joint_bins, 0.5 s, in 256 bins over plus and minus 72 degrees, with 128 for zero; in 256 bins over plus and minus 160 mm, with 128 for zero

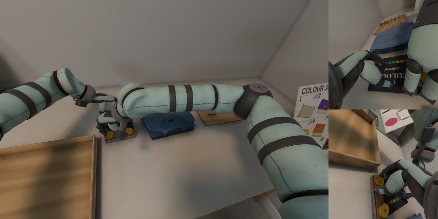R joints 96 53 -77 104 84 -60 50, 573 -35 37, 0 -1 -100, 70 72 -1, 28, tips 10 18 104, 18 60 105, 3 58 105. L joints 103 20 -82 34 -63 68 124, 659 -62 29, -30 -20 -93, -46 89 -4, 50, tips 16 -9 104, 18 -73 105, 5 -71 103. Torso joints 110. Base. Head -24 26. Camera 242 -38 453, 64 -37 -68, -39 -91 13

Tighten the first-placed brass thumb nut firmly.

124 126 135 114 163 131 62 97 129 130 128 128 127 128 128 129 128 128 128 128 128 128 128 128 173 128 128 128 128 128 128 128 128 128 128 128 128 128 128 128
